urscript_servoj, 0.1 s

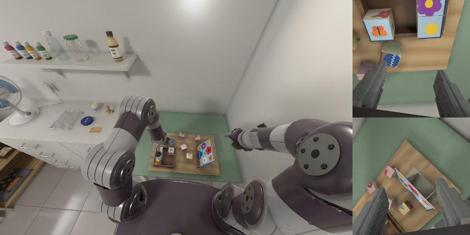R joints 21 -6 4 148 -121 -12 -37, 352 -258 341, 49 0 -87, -55 -77 -31, 66. L joints -13 19 45 108 18 -16 -19, 425 127 143, 40 0 -92, 22 97 9, 66. Torso joints 781. Base. Camera 19 5 874, 65 5 -75, 8 -100 0
servoj([0.3621, -0.0966, 0.0691, 2.5780, -2.1121, -0.2056, -0.6520]) # right
rq_move(75) # right
servoj([-0.2196, 0.3307, 0.7927, 1.8802, 0.3147, -0.2809, -0.3391]) # left
rq_move(76) # left
set_torso([0.781])
set_base([0.000, 0.000, 0.0000])

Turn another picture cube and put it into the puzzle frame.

servoj([0.3578, -0.0974, 0.0677, 2.5791, -2.1289, -0.1999, -0.6321]) # right
servoj([-0.2035, 0.3751, 0.8910, 1.7364, -0.1283, -0.3204, -0.0082]) # left
set_base([0.000, 0.000, 0.0001])
